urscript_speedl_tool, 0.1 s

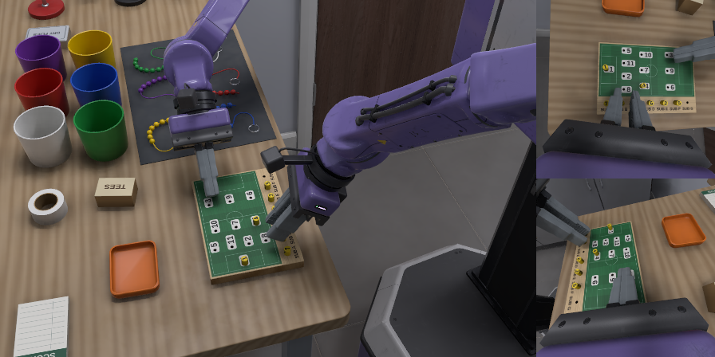R -104 739 669, 18 61 -77, -97 -1 -23, 0. L 1 727 583, -51 86 -3, -6 0 100, 17. Camera 773, -1 73 68, 100 2 0

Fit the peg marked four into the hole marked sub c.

speedl(in_tool([0.000, 0.000, 0.000, 0.00, 0.00, 0.00]), a=5) # right
rq_move(255) # right
speedl(in_tool([0.070, 0.062, 0.057, 0.00, 0.00, 0.00]), a=5) # left
rq_move(198) # left
